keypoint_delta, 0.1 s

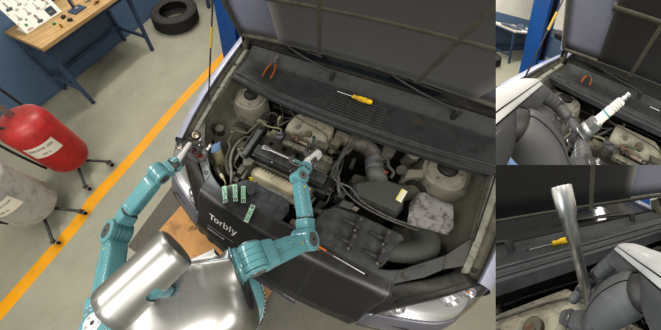R 258 1046 662, -4 49 87, 94 -28 20, 3, tips 16 34 124, 16 60 125, 7 44 74. L -224 838 523, 87 46 14, 13 6 -99, 2, tips 18 -34 107, 19 -57 107, 7 -45 63. Base. Camera 2006, -6 88 48, 100 7 0

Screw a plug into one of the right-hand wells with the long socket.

R484513490495500500503495503t500500500i500500500m500500500 L500500500499500505500500496t501493497i501506497m500500500 B500500500
